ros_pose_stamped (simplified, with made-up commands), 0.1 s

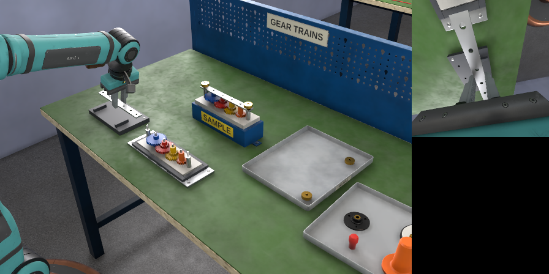R 581 -38 104, 13 29 -95, -92 40 0, 21. Camera -459 -861 834, 74 37 -56, 42 -91 -5
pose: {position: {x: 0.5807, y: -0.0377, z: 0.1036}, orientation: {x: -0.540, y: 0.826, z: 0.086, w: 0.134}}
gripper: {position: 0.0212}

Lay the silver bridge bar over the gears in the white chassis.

pose: {position: {x: 0.5514, y: -0.1094, z: 0.1075}, orientation: {x: -0.540, y: 0.827, z: 0.085, w: 0.131}}
gripper: {position: 0.0004}
